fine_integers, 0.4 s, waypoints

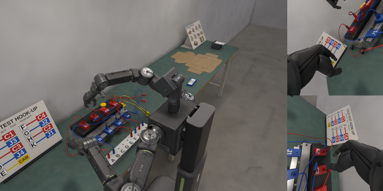R 531 181 305, 10 -19 -98, 64 77 -9, 15, tips 12 20 104, 13 58 106, 6 37 62, -8 34 55, -18 32 50. L 380 430 235, 30 12 -95, -92 29 -25, 15, tips 12 -20 104, 13 -58 105, 5 -36 62, -8 -34 56, -18 -33 50. Base. Camera -352 850 1137, 48 -66 -58, -81 -59 1
53106,18132,30549,9988,28035,-2265,1461,1228,2044,10423,1312,5833,10564,559,3696,6200,-830,3397,5538,-1780,3248,5015,38036,42982,23470,-17001,22581,-1206,1494,1206,-1983,10400,1307,-5823,10499,533,-3650,6185,-809,-3399,5564,-1777,-3260,4974,0,0,0

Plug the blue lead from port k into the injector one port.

52799,15118,29505,17818,26718,-1488,1463,1228,1966,10422,1305,5842,10562,558,3695,6207,-832,3397,5543,-1751,3252,4989,38011,42997,23473,-17004,22581,-1217,1497,1218,-1985,10402,1297,-5794,10498,530,-3605,6165,-812,-3375,5524,-1744,-3269,4925,-2,-10,-2
